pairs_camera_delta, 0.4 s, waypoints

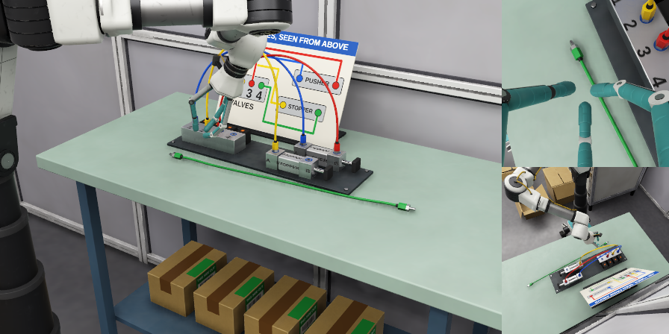R -123 -96 1681, -40 68 62, 91 33 24, 18, tips 0 -20 199, 11 7 200, -12 6 199. Base. Camera 759, -3 -90 -44

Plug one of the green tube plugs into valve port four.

position x=-42 y=+37 z=+50 rotation rx=-10.9 ry=+14.6 rz=+24.1 grip=-1 thumb thumb_x=+0 thumb_y=+0 thumb_z=+0 index index_x=+1 index_y=+0 index_z=-1 middle middle_x=+0 middle_y=+0 middle_z=+0 | base forward=+0 left=+0 turn_left=+0.0
